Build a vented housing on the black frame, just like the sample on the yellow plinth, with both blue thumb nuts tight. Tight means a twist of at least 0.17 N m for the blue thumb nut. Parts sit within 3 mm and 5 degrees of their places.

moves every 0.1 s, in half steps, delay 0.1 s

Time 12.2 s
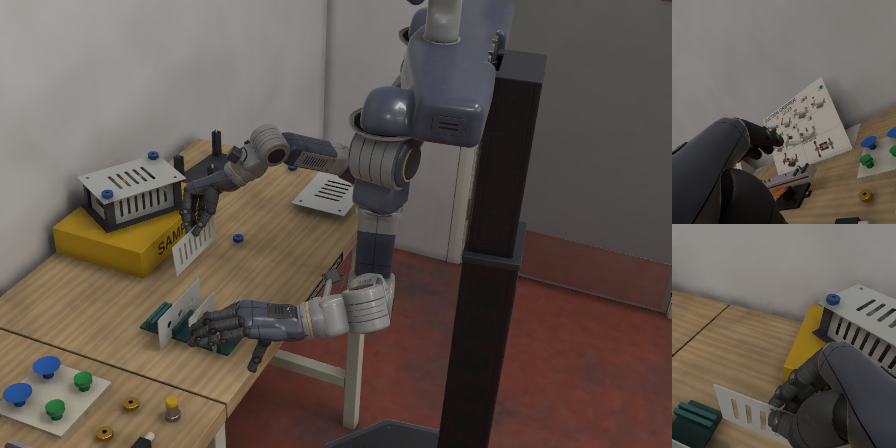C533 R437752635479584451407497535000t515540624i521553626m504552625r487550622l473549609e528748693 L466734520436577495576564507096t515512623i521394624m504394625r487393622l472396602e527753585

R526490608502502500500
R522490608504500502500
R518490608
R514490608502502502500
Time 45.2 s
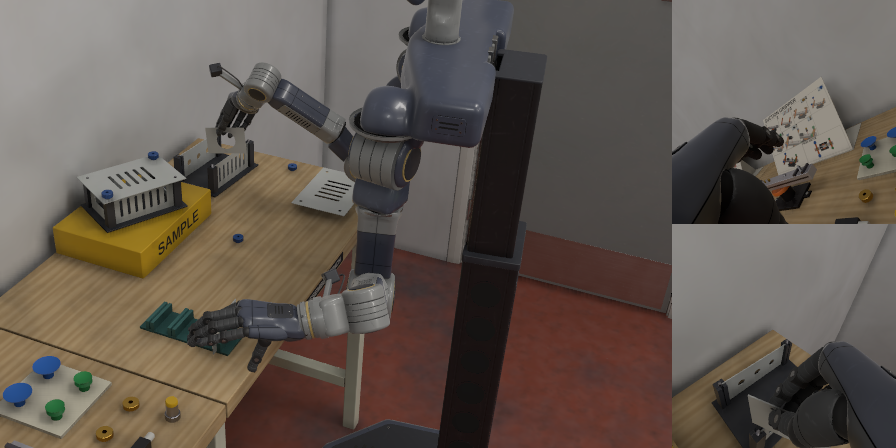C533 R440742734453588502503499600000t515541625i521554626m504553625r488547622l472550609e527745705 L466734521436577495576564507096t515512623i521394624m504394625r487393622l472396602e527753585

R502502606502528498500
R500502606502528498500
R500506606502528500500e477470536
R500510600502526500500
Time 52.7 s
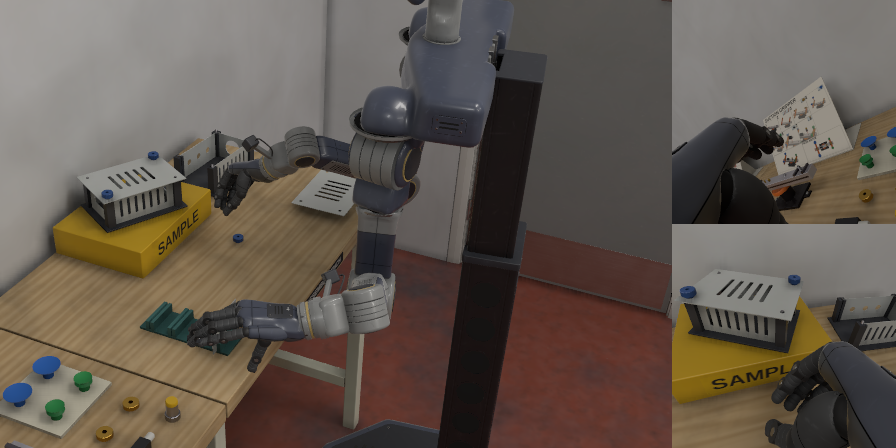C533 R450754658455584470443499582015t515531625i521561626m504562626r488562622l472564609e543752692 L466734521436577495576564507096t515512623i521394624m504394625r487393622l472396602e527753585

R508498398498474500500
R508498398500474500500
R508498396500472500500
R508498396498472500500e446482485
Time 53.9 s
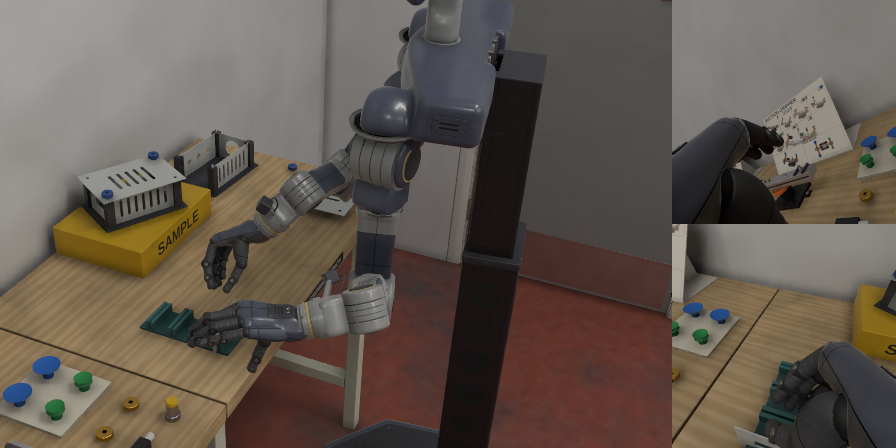C533 R455755589480584449407500536015t515531625i521561626m504562626r488562622l472564609e514740675 L466734520436577495576564507096t515512623i521394624m504394625r487393622l472396602e527753585

R502532496
hold
hold
hold
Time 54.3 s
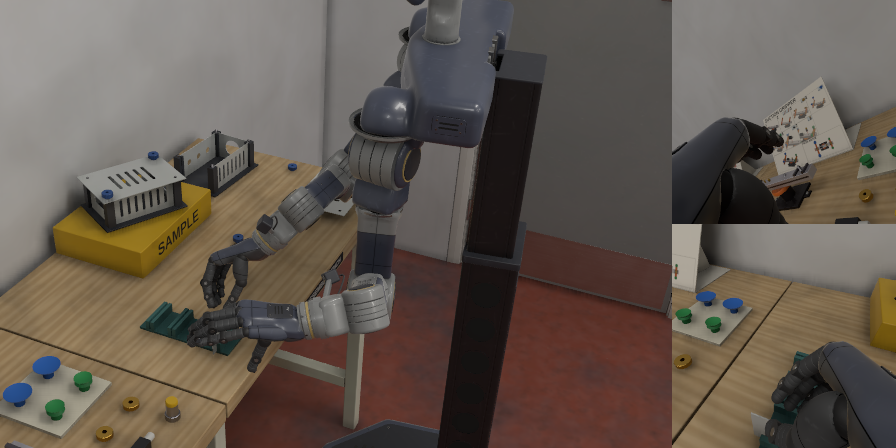C533 R456762586482584449406500534015t515531625i521561626m504562626r488562622l472564609e514740675 L466734521436577495576564507096t515512623i521394624m504394625r487393622l472396602e527753585

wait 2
R502498504
hold
R504498504
hold
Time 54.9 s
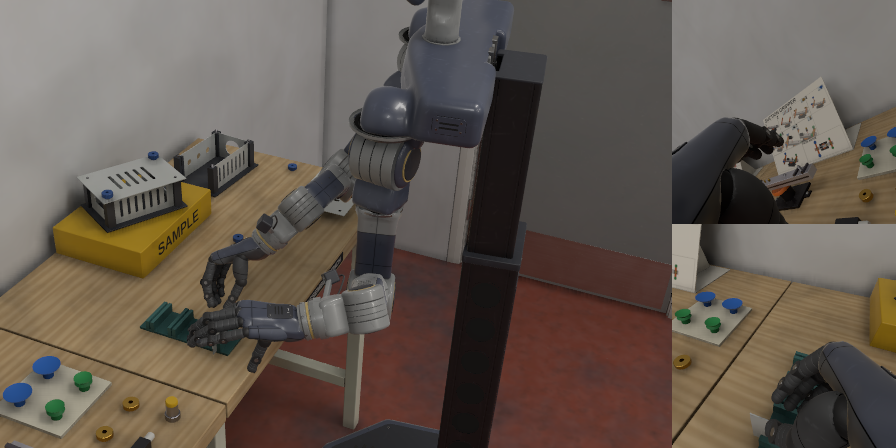C533 R456761586482584449406500534015t515531625i521561626m504562626r488562622l472564609e514740675 L466734520436577495576564507096t515512623i521394624m504394625r487393622l472396602e527753585

hold
hold
R502516502
R502532502
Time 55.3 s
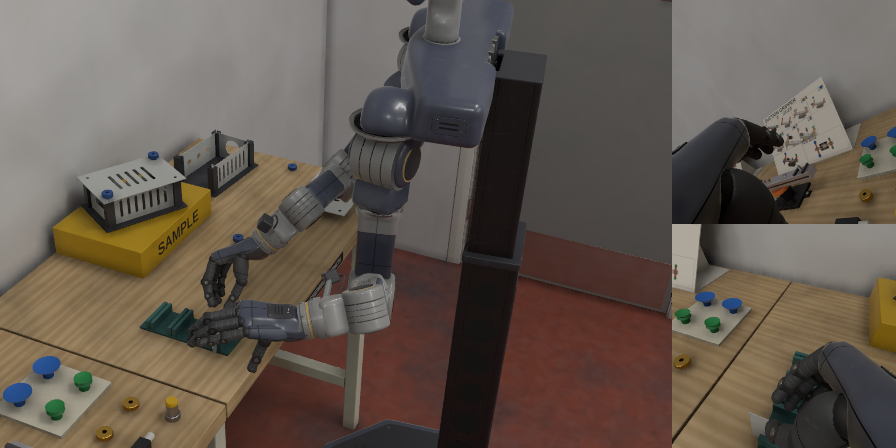C533 R456762586481584449406500534015t515531625i521561626m504562626r488562622l472564609e515740675 L466734520436577495576564507096t515512623i521394624m504394625r487393622l472396602e527753585

R502540502
R502536500
R502520500
R504506502
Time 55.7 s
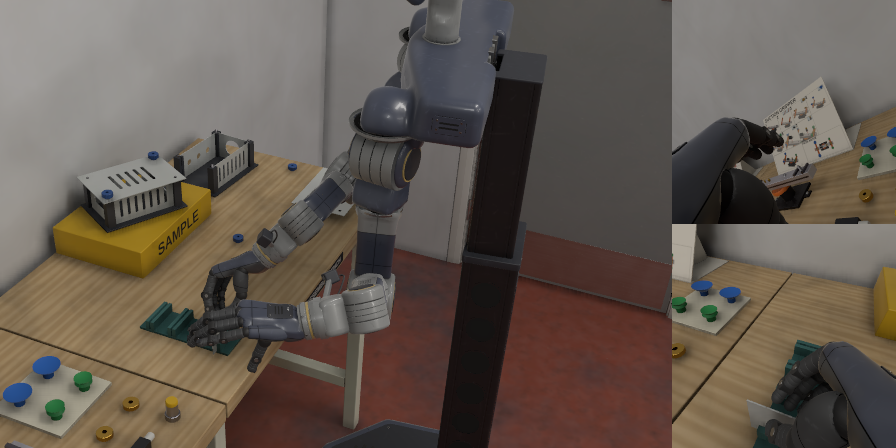C533 R456770586482584449406500534015t515531625i521561626m504562626r488562622l472564609e517742676 L466734520436577495576564507096t515512623i521394624m504394625r487393622l472396602e527753585

hold
Rt500505500i500495500m500495500r500496500l500496500
Rt500506500i500494500m500494500r500495500
Rt500506500i500493500m500494500r500495500l500496500
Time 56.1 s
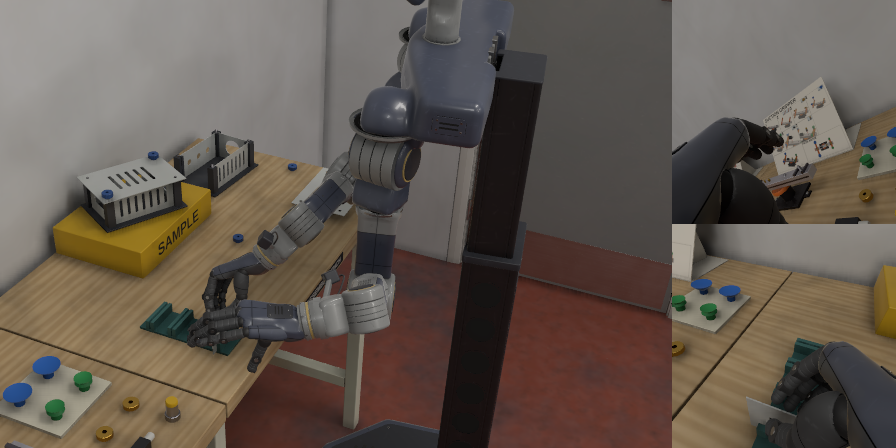C533 R456770586482584449406500534011t515533625i521559626m504560626r488560622l472562609e517742676 L466734520436577495576564507096t515512623i521394624m504394625r487393622l472396602e527753585

Rt500506500i500493500m500494500r500495500l500496500
Rt500505500m500494500r500495500l500496500
Rt500505500i500496499m500495499r500495500l500496500
Rt501505498i500495498m500499499r500492500l500491500
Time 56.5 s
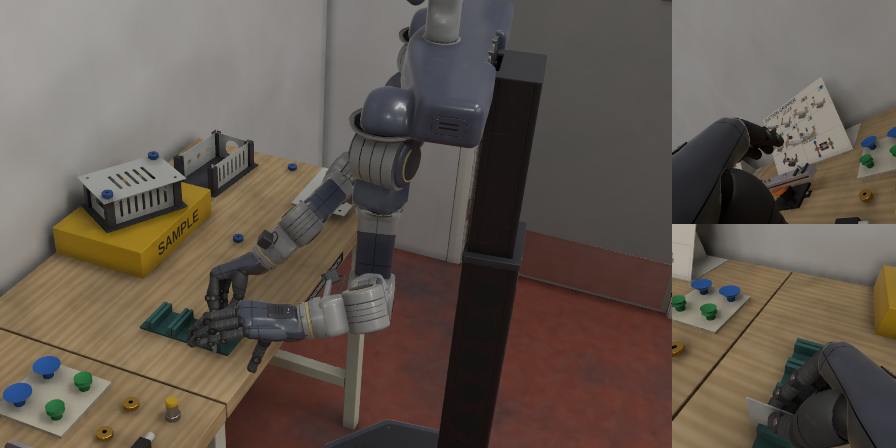C533 R456770586482584449406500534000t515539625i521553626m504553626r488554622l472557609e517742676 L466734520436577495576564507096t515512623i521394624m504394625r487393622l472396602e527753585

Rt501511495i499493497m501499498
Rt502515494i499491497m501498498r500496499
Ri499492497r501496498
Ri500491497m500497499
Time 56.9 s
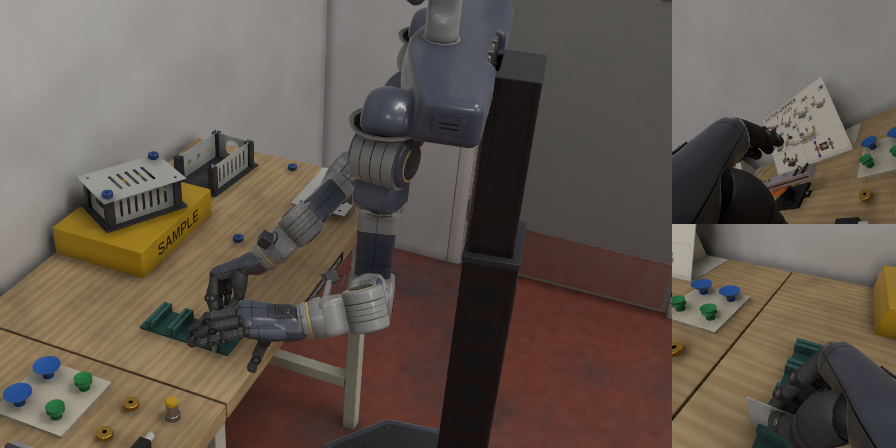C533 R456770586482584449406500534000t515539624i521552626m504552625r487550623l472550609e517742676 L466734520436577495576564507096t515512623i521394624m504394625r487393622l472396602e527753585

hold
R502498500498500500500m500498499
hold
hold
R504474502
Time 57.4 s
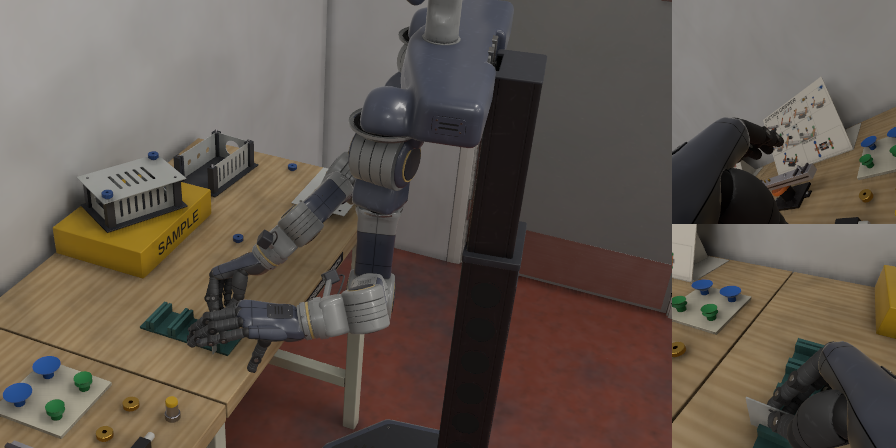C533 R456770586482584448406500533000t515539624i522551626m504552625r488550622l472549609e517742676 L466734520436577495576564507096t515512623i521394624m504394625r487393622l472396602e527753585

R504450502
R502432502
R502428500
R502452500t501515494m500499500e478484494
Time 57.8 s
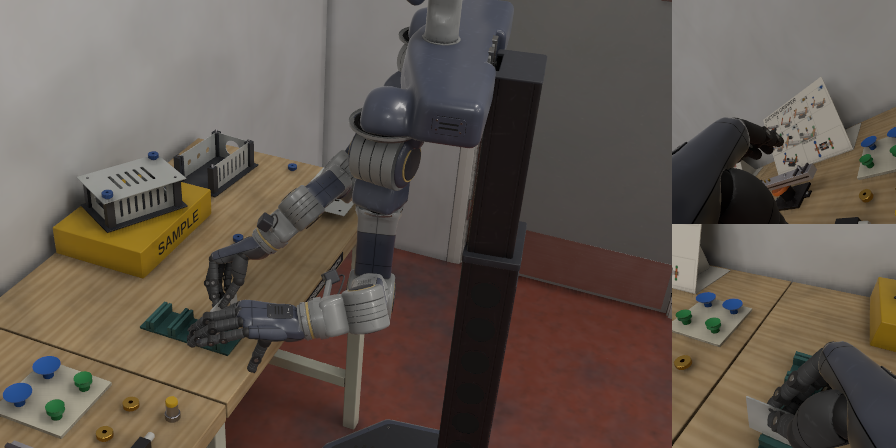C533 R456759586481584448406500534000t516539624i522552626m504552625r488549622l472549609e515741675 L466734520436577495576564507096t515512623i521394624m504394625r487393622l472396602e527753585

R502482502e488492500
hold
hold
R501496546500514502500t500513495
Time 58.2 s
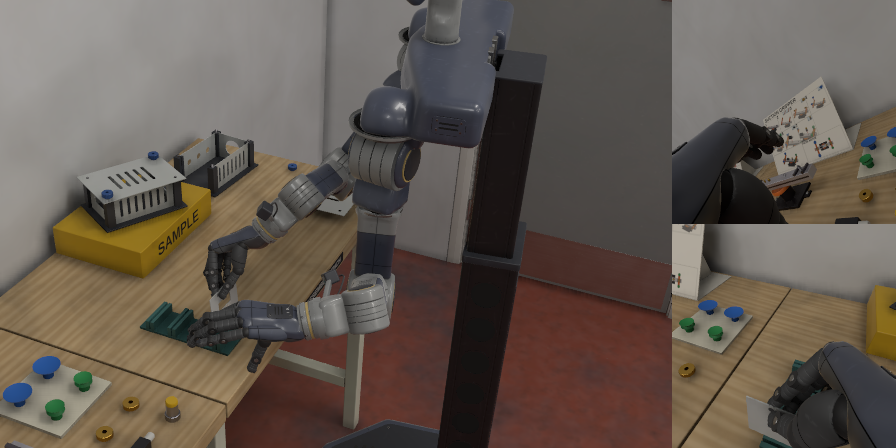C533 R456755586482584448406500534000t516540624i522552626m504552625r488549622l472549609e513739675 L466734520436577495576564507096t515512623i521394624m504394625r487393622l472396602e527753585

R497492590502530502500t500512496i498492497m499500500
R498490608502536502500t500511496i498493497m500501500
R498490608502536504500
R496490606502536504500t500510497m500498499
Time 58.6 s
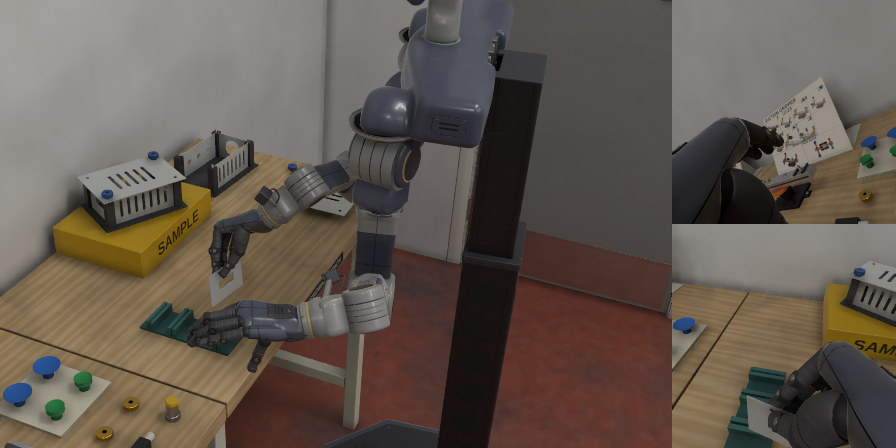C533 R454754605470584454415498553000t515540624i521552626m504552625r488549622l472549609e518743680 L466734521436577495576564507096t515512623i521394624m504394625r487393622l472396602e527753585

R496490606502536504500m500498499e530514530
R496490606502536504500t500509497e528512528
R496492606502536502500i500493498
R496492606502536502500
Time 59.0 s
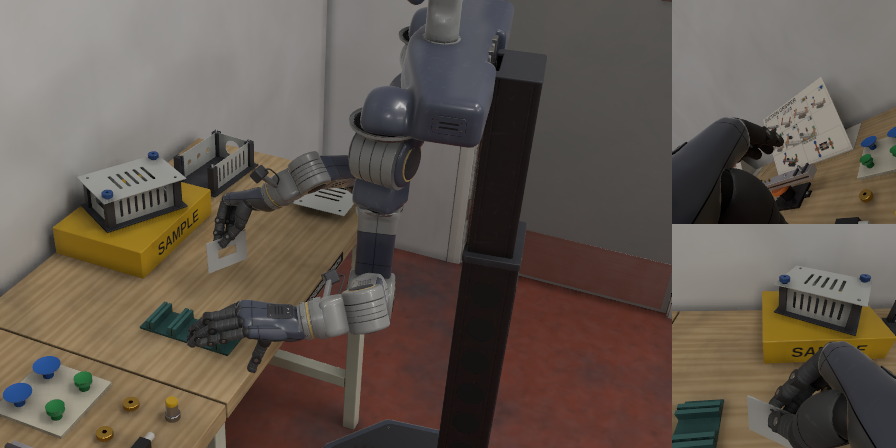C533 R452752628457583465432496573000t515539624i521552626m504551625r488549622l472549609e526747686 L466734520436577495576564507096t515512623i521394624m504394625r487393622l472396602e527753585

R496490606502536504500
R494490604502536504500
R492492604502536502500i499494498
R488492604500534502500
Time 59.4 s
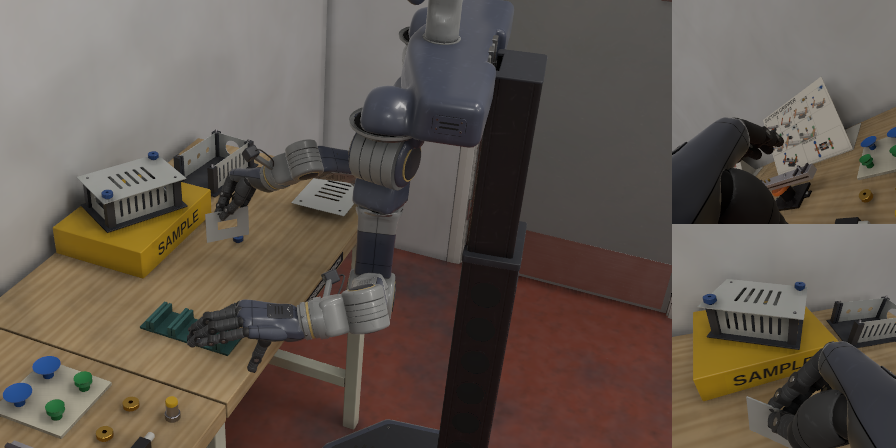C533 R450750652448582479454494589000t515539624i521552626m504551624r488548622l472549609e532749690 L466734520436577495576564507096t515512623i521394624m504394625r487393622l472396602e527753585

R486490602500534504500
R486490602502534504500e496498514
R484492602502534502500
R480492600502532502500
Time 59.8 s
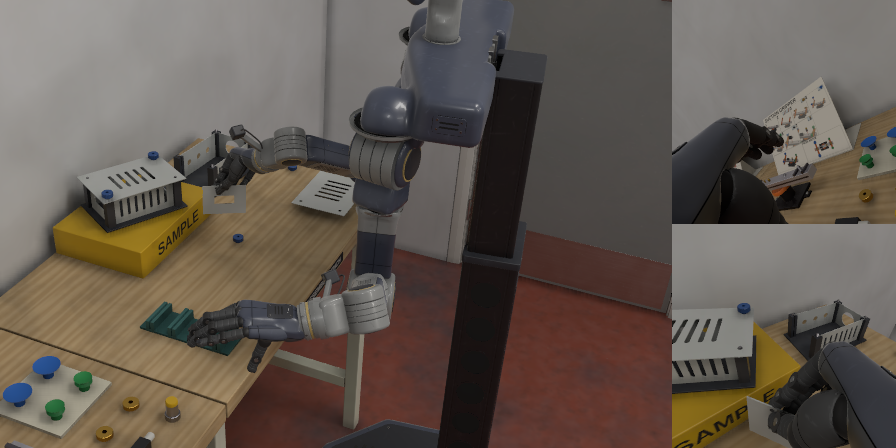C533 R446748675442581494479493597000t515539624i521552626m504551624r488548622l472549609e534750692 L466734520436577495576564507096t515512623i521394624m504394625r487393622l472396602e527753585

R476490600502532504500
R474490600502530504500
R470492598502530502500
R468492597502530502500
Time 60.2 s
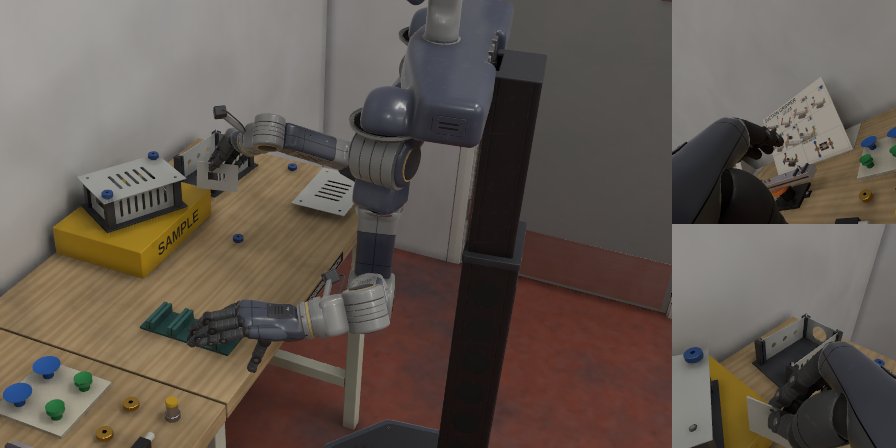C533 R440747695441580507500492600000t515539624i521552626m504551624r488548622l472549609e531748695 L466734520436577495576564507096t515512623i521394624m504394625r487393622l472396602e527753585

R463490595502528504500
R462492597500528504500e456474527
R461492595500528502500
R462492597502528502500
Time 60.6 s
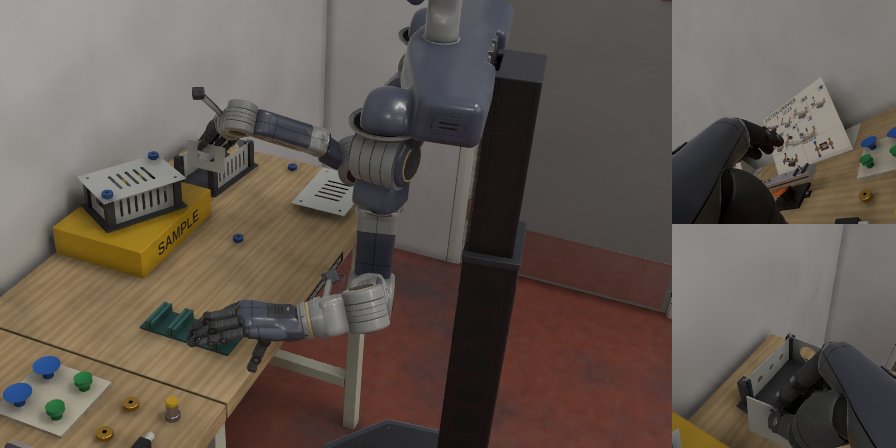C533 R431745717442579520522491597000t515539624i521552626m504551624r488548622l472549609e522744699 L466734520436577495576564507096t515512623i521394624m504394625r487393622l472396602e527753585

R463496591502526502500
R473512568500520502500
R485526542500512502500
R494520518
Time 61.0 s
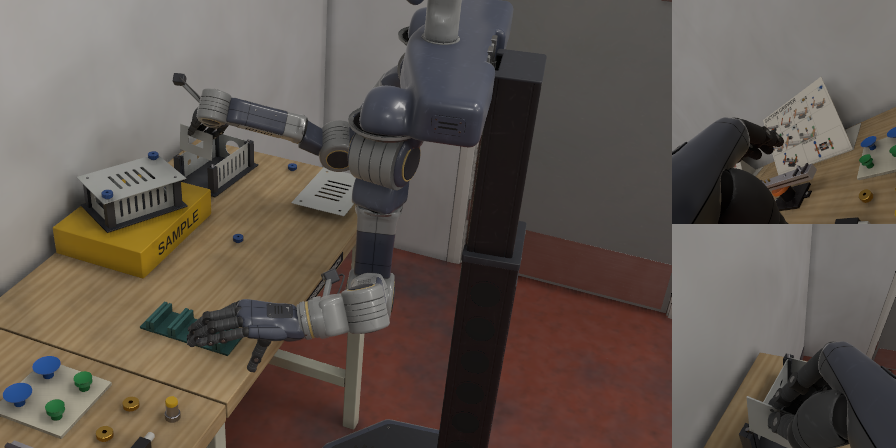C533 R423747737447579532541491591000t515539624i521552626m504551624r488548622l472549609e512737703 L466734521436577494576564507096t515512623i521394624m504394625r487393622l472396602e527753585

R502506506
R504500500
hold
hold
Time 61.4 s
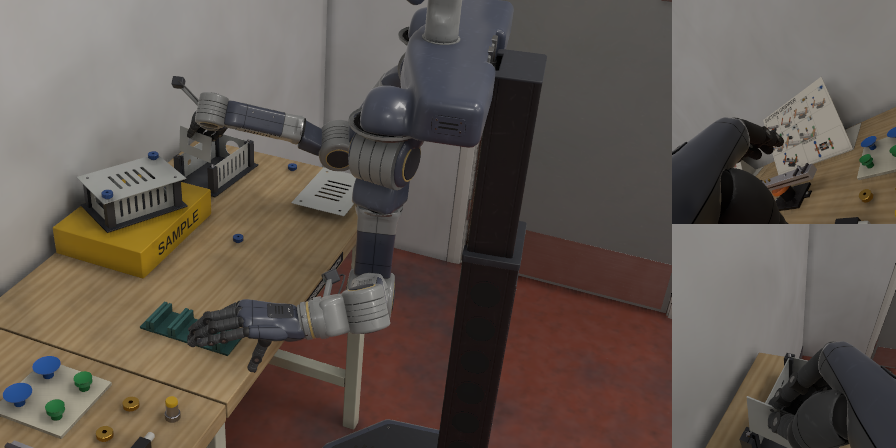C533 R422749739447578533542491590000t515539624i521552626m504551624r488548622l472549609e512737704 L466734521436577495576564507096t515512623i521394624m504394625r487393622l472396602e527753585

hold
hold
R502498498
hold
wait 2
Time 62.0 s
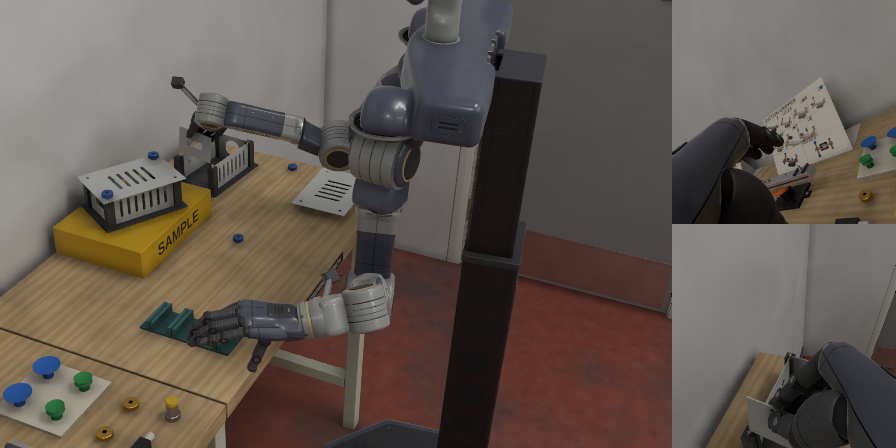C533 R422749738447578533542491590000t515539624i521552626m504551624r488548622l472549609e512736703 L466734521436577495576564507096t515512623i521394624m504394625r487393622l472396602e527753585

R502506502504500502500
R502512502508500502500
R504516500
R504514498502498500500
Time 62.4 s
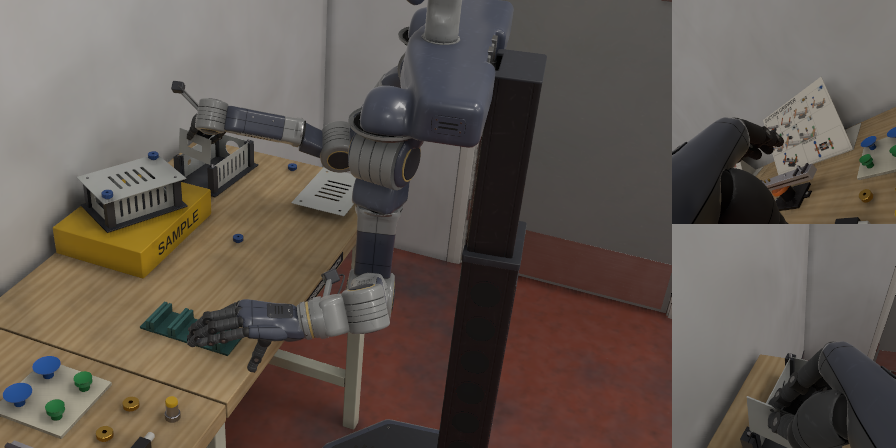C533 R422751739446577535542488590000t515539624i521552626m504551624r488548622l472549609e513737703 L466734521436577495576564507096t515512623i521394624m504394625r487393622l472396602e527753585

R504510500500500498500
R502506502498500494500
R498504502494500490500
R494506504492500488500
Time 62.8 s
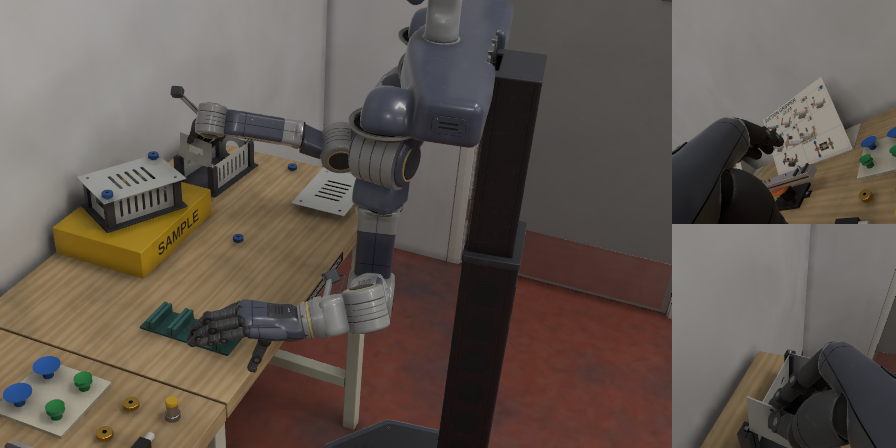C533 R422753739449579534541487590000t515539624i521552626m504551624r488548622l472549609e513737703 L466734521436577495576564507096t515512623i521394624m504394625r487393622l472396602e527753585

R496504504496500492500
R500500502498500496500
hold
hold
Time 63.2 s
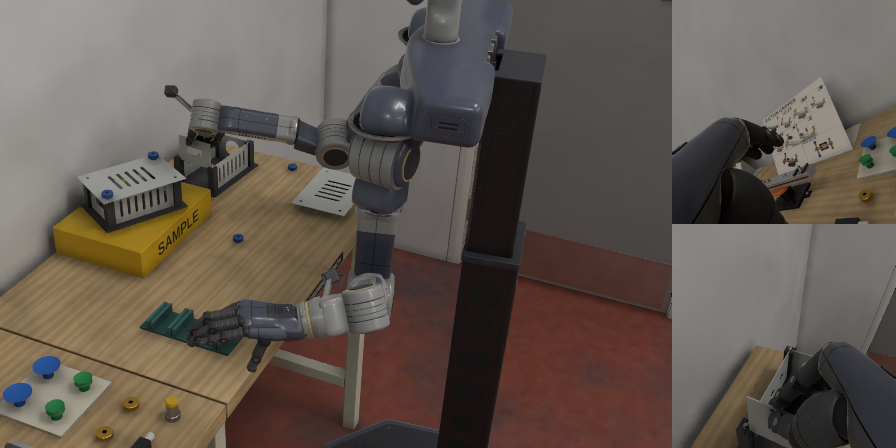C533 R421754739453582532541488591000t515539624i521552626m504551624r488548622l472549609e510735703 L466734521436577495576564507096t515512623i521394624m504394625r487393622l472396602e527753585

R502512500
R500528502
R500538502
R502544500
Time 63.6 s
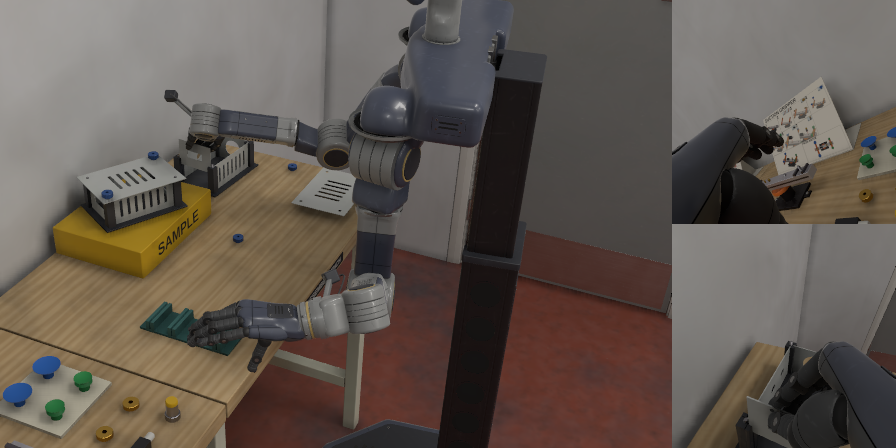C533 R421758739453582532541488591000t515539624i521552626m504551624r488548622l472549609e510736703 L466734521436577495576564507096t515512623i521394624m504394625r487393622l472396602e527753585

R502546500
R502542500t500509497i500495498m500500501
R502530500
R502520502t500507498i500497499m500501500
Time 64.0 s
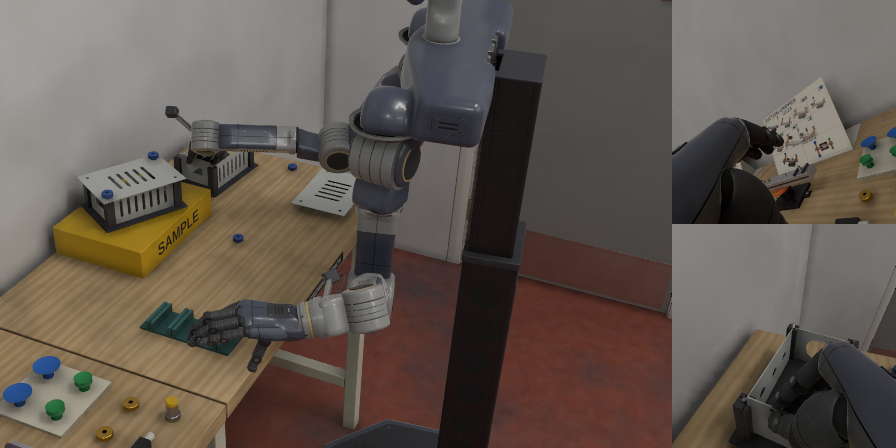C533 R421768739453582532541488591000t515539625i521551626m504551625r488548622l472549609e511737702 L466734521436577495576564507096t515512623i521394624m504394625r487393622l472396602e527753585

R504510500t500503499i500499500m500500499r500499500
R504508500t500499500i500502501m500501499r500501500l498501500
Rt500498500i500504501m500502500r500503500
R502504500498500500500t500497499i500504500m500504500r500504500l496505501
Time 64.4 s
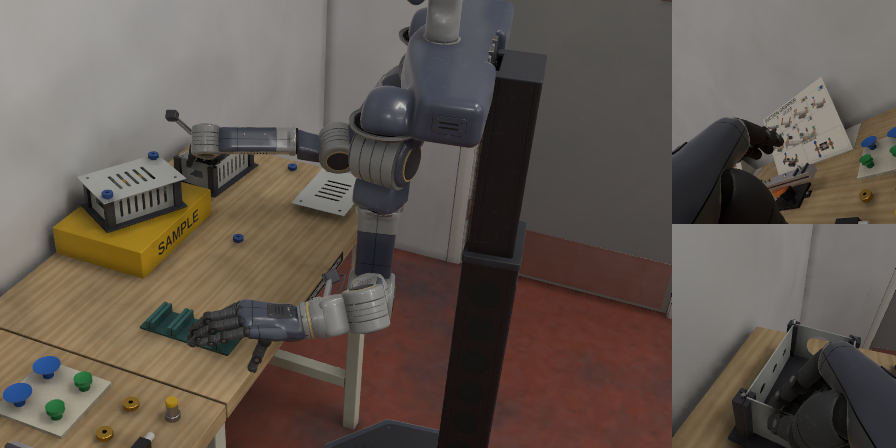C533 R421769739453582532540488591000t515537625i521552626m504552624r488549622l476549608e512737701 L466734520436577495576564507096t515512623i521394624m504394625r487393622l472396602e527753585

Rt500496500i500504500m500505500r500505500l496503500
Rt500495500i500512499m500508501r500508500l496513501
Ri500514499r500507499l497515500
Ri500511499r500508500l497515500
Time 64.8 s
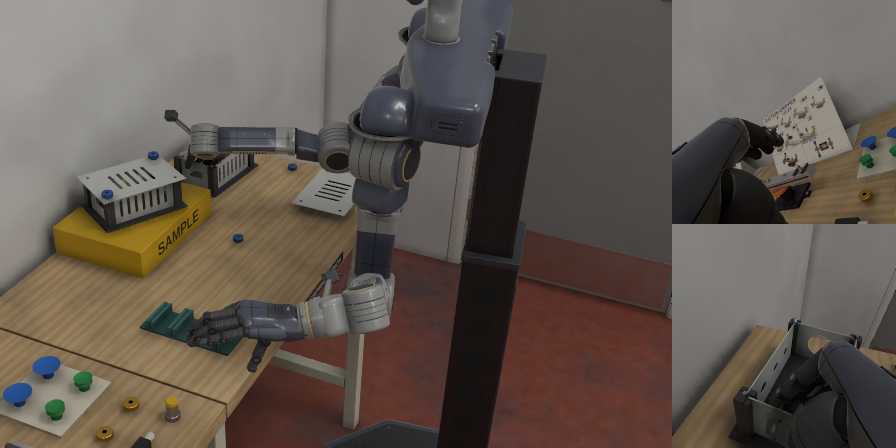C533 R420770739454583531540488591011t515533625i521558627m504559625r488556622l474557609e511737701 L466734521436577495576564507096t515512623i521394624m504394625r487393622l472396602e527753585

R504500502i500502499l498509499
Ri500497500l499506499
Rl499504500
Rl499502500
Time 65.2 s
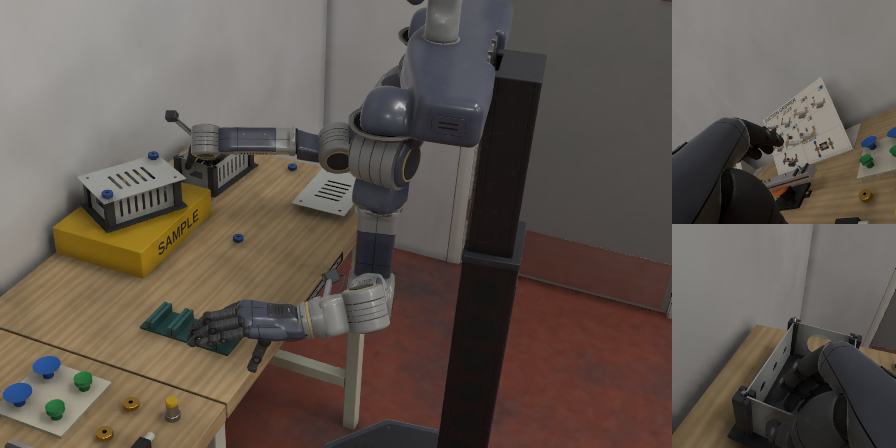C533 R420770739453583531540488591016t515531624i521564625m504561625r488562622l473569608e512737701 L466734521436577495576564507096t515512623i521394624m504394625r487393622l472396602e527753585

Rl500498500
Rl500497500
R504494500502498500500t500501500i500499500l500496500
R504468500506492500500l499497501
R506442498512486500500l499497501e514506514
R508452498518480498500
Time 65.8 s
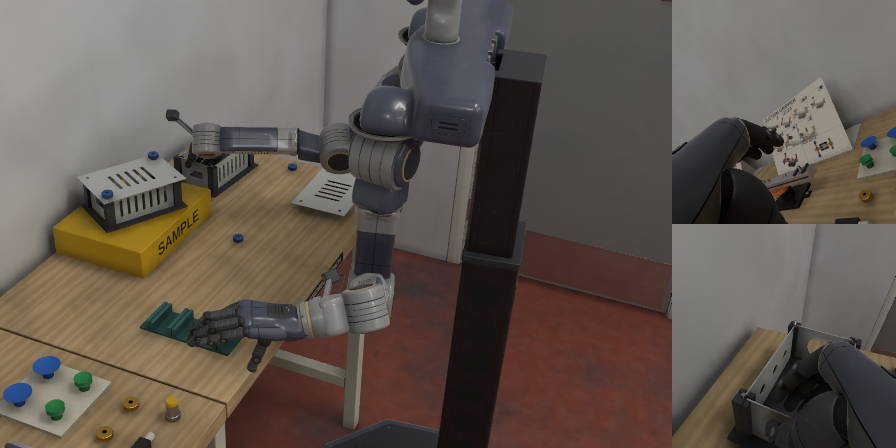C533 R421767739453582532538486592014t515532625i521561626m504561625r488562622l472567608e513738702 L466734521436577495576564507096t515512623i521394624m504394625r487393622l472396602e527753585

R508476498522474498500l500498500
R508488496522470498500
R508492496522472498500
R508494498524472498500
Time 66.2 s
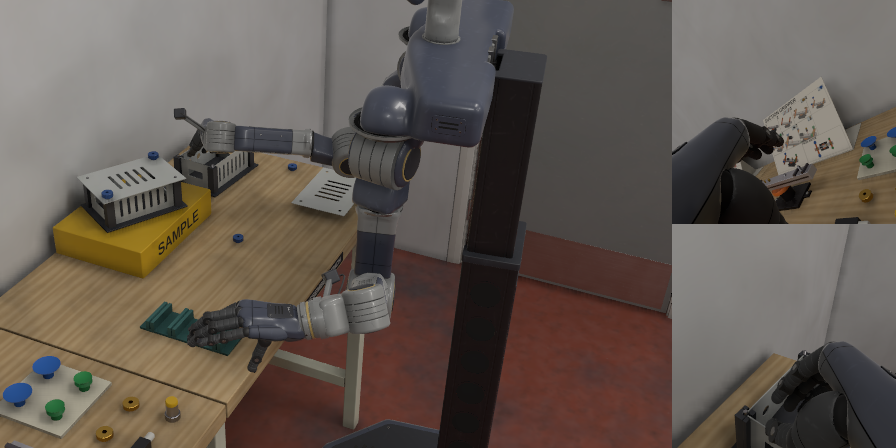C533 R422760739448578534520472594014t515532625i521561626m504561625r488562622l472564609e520742704 L466734521436577495576564507096t515512623i521394624m504394625r487393622l472396602e527753585

R508494498524470498500
R510494496524472498500
R510494496524472498500
R508494498522470498500
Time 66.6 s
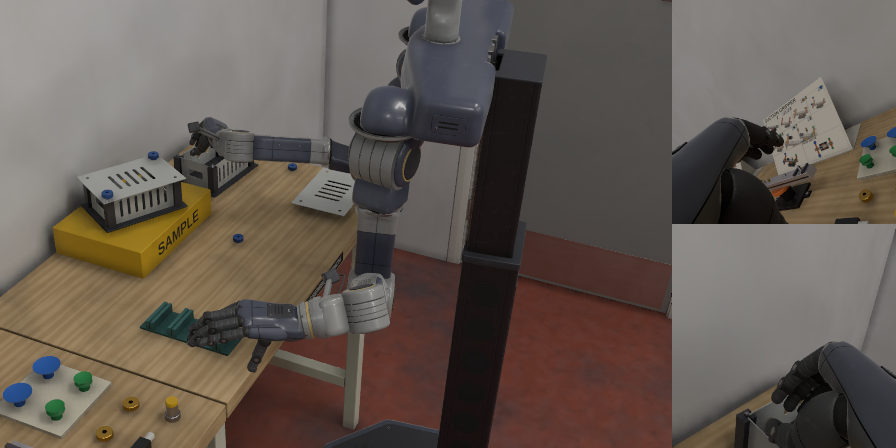C533 R423758738442573536499455589014t515532625i521561626m504561625r488562622l472564609e531746705 L466734521436577495576564507096t515512623i521394624m504394625r487393622l472396602e527753585

R508494498522472498500
R508494498524472500500
R508494498524470500500
R510494498522472498500
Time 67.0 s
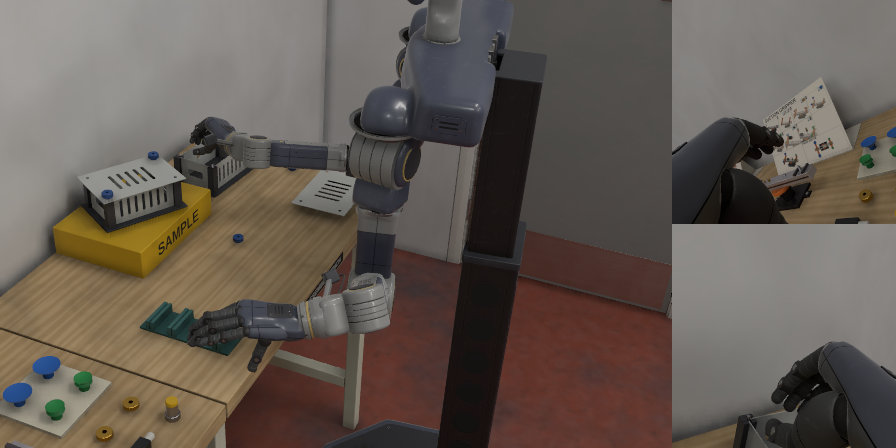C533 R424757737436569535481442579014t515532625i521561626m504561625r488562622l472564609e541750703 L466734521436577495576564507096t515512623i521394624m504394625r487393622l472396602e527753585

R510492498522472498500
R508492498522470498500
R508494500522470498500
R508494500522472498500
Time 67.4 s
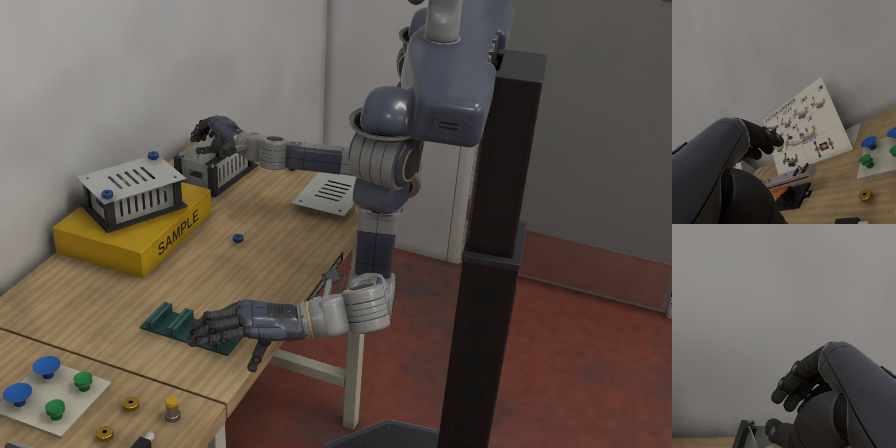C533 R425756737429563531462429559014t515532625i521561626m504561625r488562622l472564609e550752699 L466734521436577495576564507096t515512623i521394624m504394625r487393622l472396602e527753585

R508492498522472500500
R508492498522472500500
R508492500522474498500
R506496498518478498500e500500486
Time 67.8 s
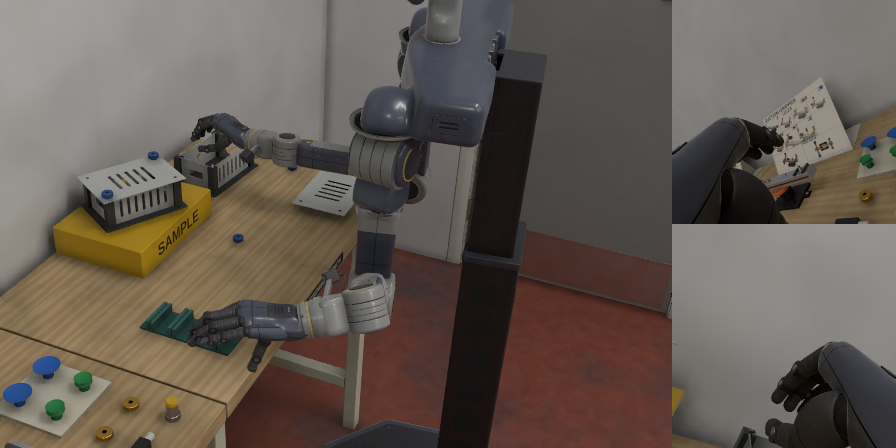C533 R427754736424559526451421536014t515532625i521561626m504561625r488562622l472564609e554753696 L466734521436577495576564507096t515512623i521394624m504394625r487393622l472396602e527753585

R506496498514482498500e494502484
R506494498512484500500
R506496500510486500500
R504496502506492500500
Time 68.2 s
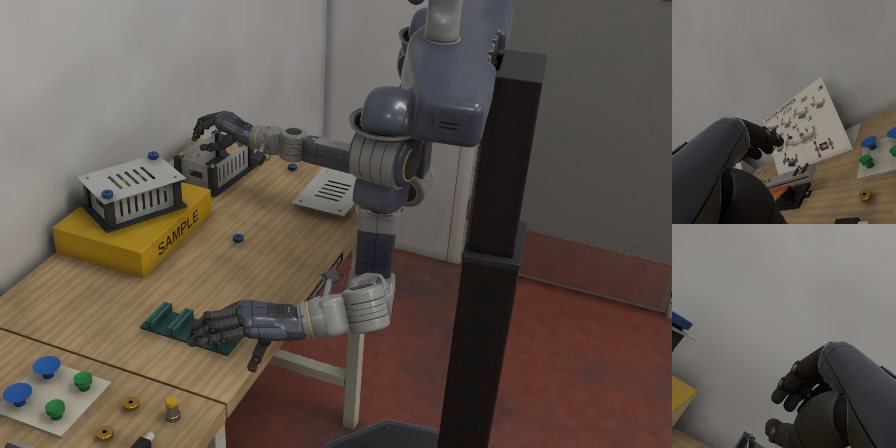C533 R427753736421558522445419519014t515532625i521561626m504561625r488562622l472564609e554753693 L466734521436577495576564507096t515512623i521394624m504394625r487393622l472396602e527753585

hold
hold
hold
B497500499
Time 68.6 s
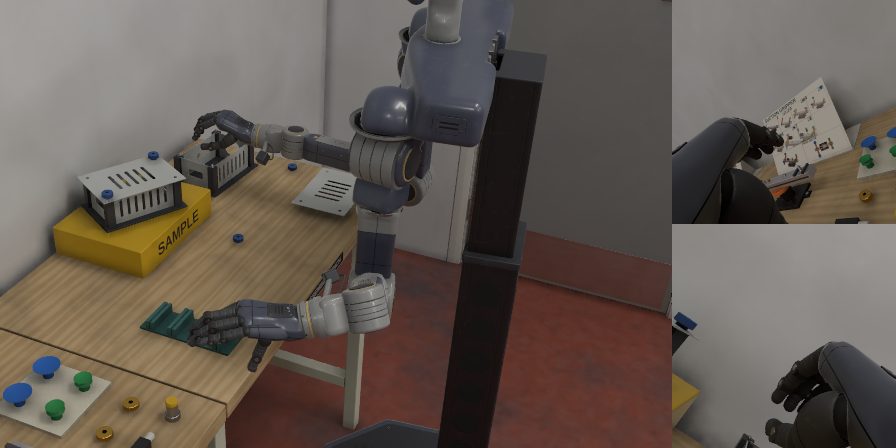C533 R428753736421557520444418514014t515532625i521561626m504561625r488562622l472564609e554753694 L466734521436577494576564507096t515512623i521394624m504394625r487393622l472396602e527753585

B490500498
B479501496
B469501493
B459501491
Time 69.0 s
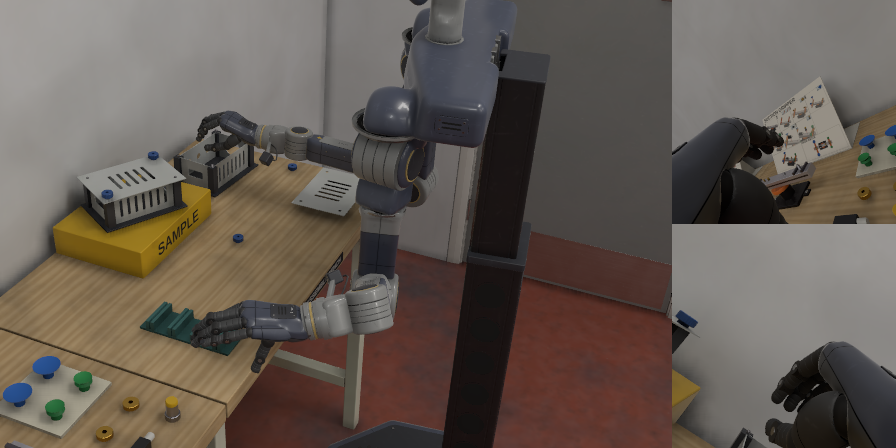C533 R431754736421558521444418515014t515532625i521561626m504561625r488562622l472564609e559753692 L468734520436577495577564506096t515512623i521394624m504394625r487393622l472396602e531753584

B451501490
B445502488
B441502487
B437502486
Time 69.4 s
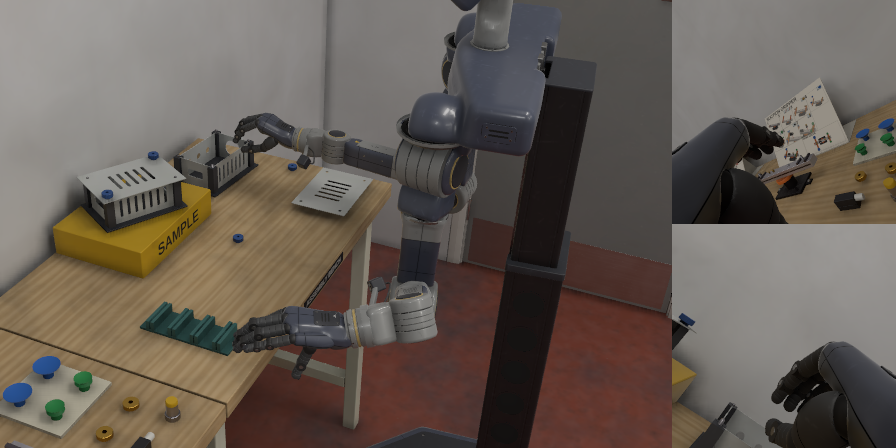C533 R453753734421557523445418516014t515532625i521561626m504561625r488562622l472564609e581753686 L484734517436577497576564504096t515512623i521394624m504394625r487393622l472396602e550753578

B434502485
B433502485
B435502486
B438502487
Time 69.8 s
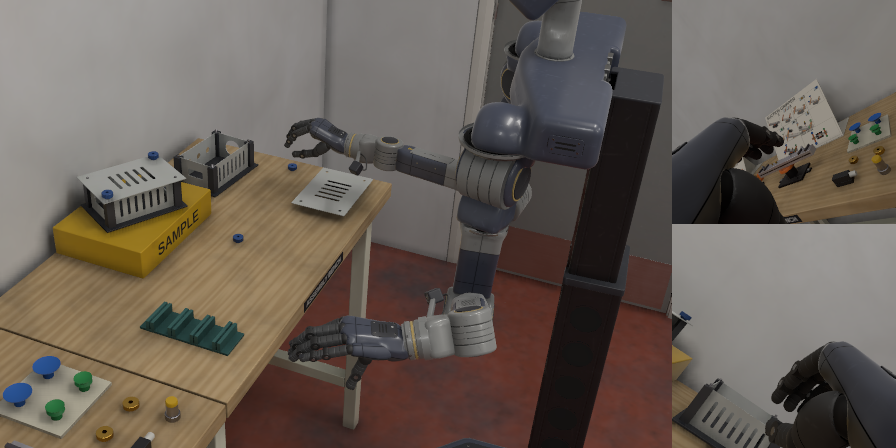C533 R484753730423558526446418519014t515532625i521561626m504561625r488562622l472564609e611753677 L506734513436577499577564501096t515512623i521394624m504394625r487393622l472396602e575753571

B443502487
B449502488
R498502500 B457501490
B465501493
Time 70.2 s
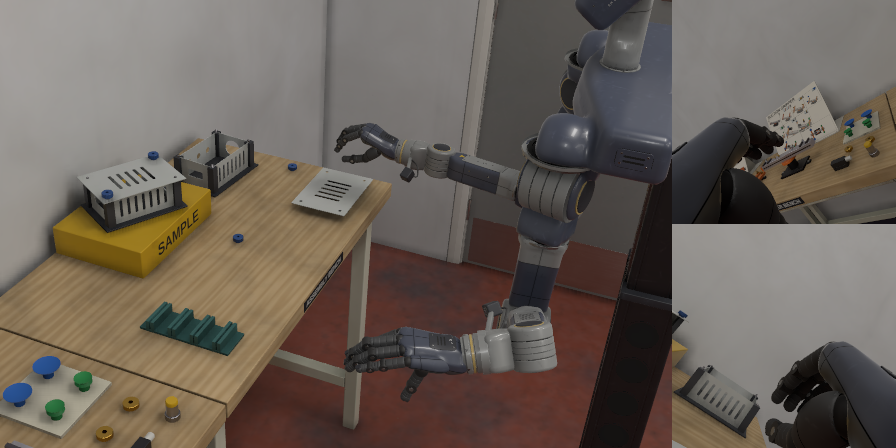C533 R518753725424557530447418521014t515532625i521561626m504561625r488562622l472564609e637753668 L529734507436576502576564497096t515512623i521394624m504394625r487393622l472396602e597753563

B474500495
B484500497
hold
hold
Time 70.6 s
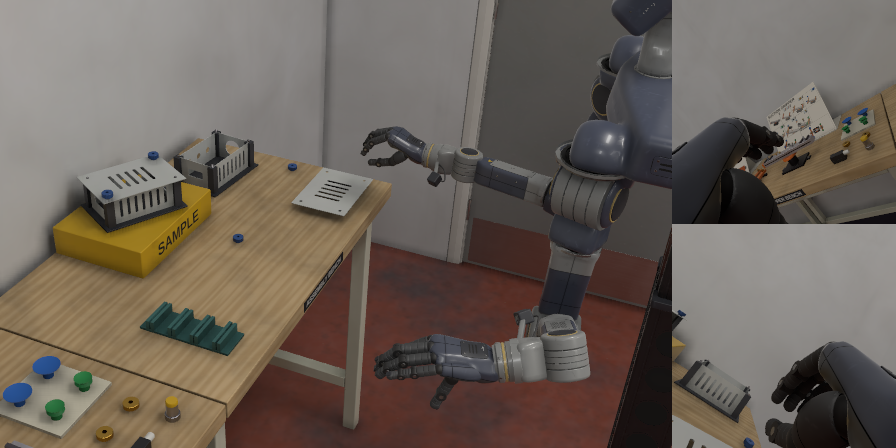C533 R531753722424557531447418522014t515532625i521561626m504561625r488562622l472564609e649753663 L539734504436576504576565496096t515512623i521394624m504394625r487393622l472396602e608753559

R494508502 B500500500
R496532502
R502556500
R502572500
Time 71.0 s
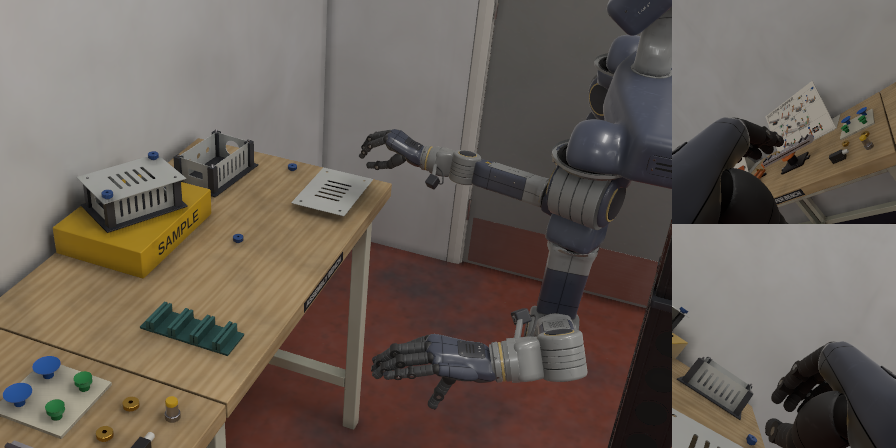C533 R530755723424558531447418522014t515532625i521561626m504561625r488562622l472564609e649753663 L538734504436577503577564496096t515512623i521394624m504394625r487393622l472396602e608753559

R498584504
R494582506
R496572504
R500548502
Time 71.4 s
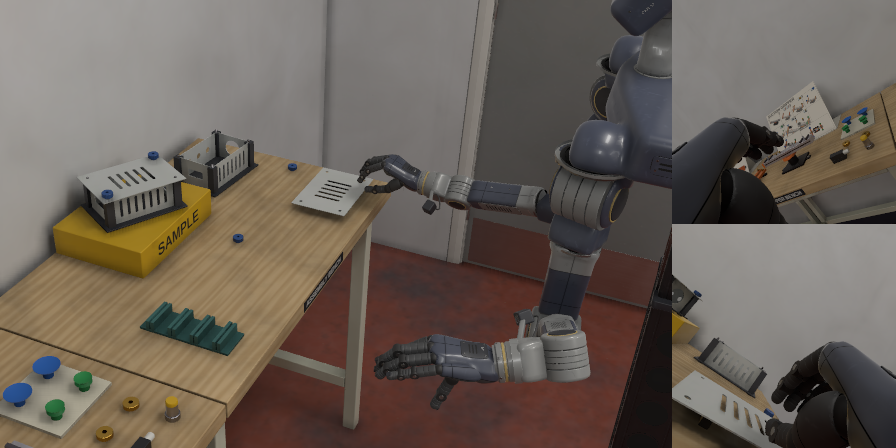C533 R529774723424557531447418522014t515532625i521561626m504561625r488562622l472564609e645753662 L538734504436577503577564496096t515512623i521394624m504394625r487393622l472396602e608753559

R502520500
hold
hold
hold
